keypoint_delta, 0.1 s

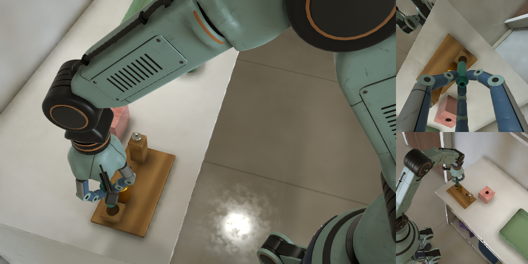R -143 615 327, 0 100 0, -100 0 9, 18, tips 0 -17 146, 15 9 146, -15 8 146. Base. Camera 733, 4 80 60, 100 -5 0

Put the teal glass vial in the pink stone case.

R493468530487500501516500499t500511494i484491491m516491491
